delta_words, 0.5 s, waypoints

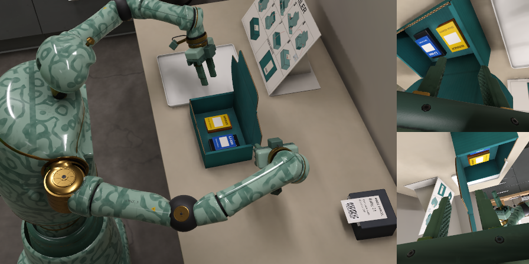R 168 1270 944, -19 61 77, -98 -5 -20, 36. L 9 1327 1273, 26 90 -36, 48 20 85, 48. Base. Camera 1483, -1 79 62, 100 2 0

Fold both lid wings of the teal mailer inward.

R down 6 away 9 L right 16 up 26 away 90 tipnear 12 cw 31 tipright 17 close 10 B500500500
